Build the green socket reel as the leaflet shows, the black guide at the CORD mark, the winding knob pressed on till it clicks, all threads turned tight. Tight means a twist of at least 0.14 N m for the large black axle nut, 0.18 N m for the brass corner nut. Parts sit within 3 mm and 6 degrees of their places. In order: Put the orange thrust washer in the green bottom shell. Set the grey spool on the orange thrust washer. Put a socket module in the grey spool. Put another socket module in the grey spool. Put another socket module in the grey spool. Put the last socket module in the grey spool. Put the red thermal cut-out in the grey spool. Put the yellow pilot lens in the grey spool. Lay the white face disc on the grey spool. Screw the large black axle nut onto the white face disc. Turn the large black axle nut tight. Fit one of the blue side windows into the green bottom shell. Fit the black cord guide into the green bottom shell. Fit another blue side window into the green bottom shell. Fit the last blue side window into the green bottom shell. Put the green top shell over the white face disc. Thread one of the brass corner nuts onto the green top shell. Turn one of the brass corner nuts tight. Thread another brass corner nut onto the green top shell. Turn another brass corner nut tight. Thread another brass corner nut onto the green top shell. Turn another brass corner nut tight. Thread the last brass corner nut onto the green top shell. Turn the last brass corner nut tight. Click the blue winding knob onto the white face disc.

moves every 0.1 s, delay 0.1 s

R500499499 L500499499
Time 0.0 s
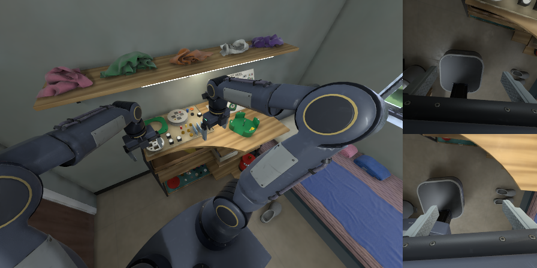C550 R516619353500600500580500560110e555536289 L441628332500600500580500560110e432543258 E463549

B500500498
B502500494
R500499498 B503499488
B505499481
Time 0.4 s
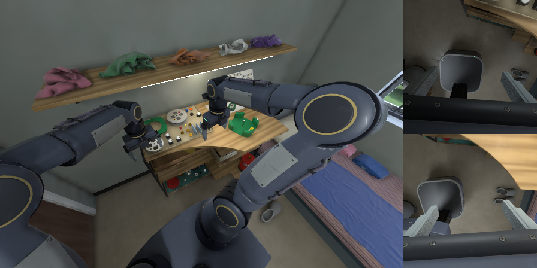C549 R516619353500600500580500560110e555536290 L441628332500600500580500560110e432543259 E463549

B507498475
L500499498 B509498468
B510497462
B511497457
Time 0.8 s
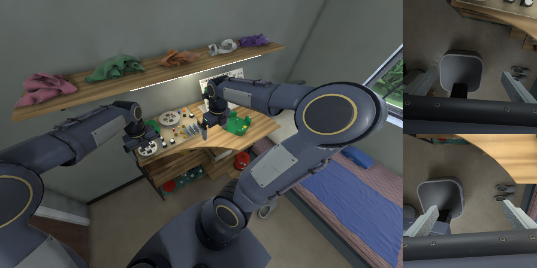C550 R516619353500600500580500560110e555536289 L441628332500600500580500560110e432543258 E463549

B513496451
B514496446
B515496441
B517495436
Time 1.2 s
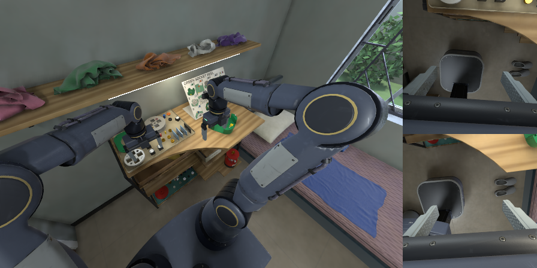C550 R516619353500600500580500560110e556536289 L441628332500600500580500560110e432543258 E463549

B518494432
B519494427
B520494423
B520494421
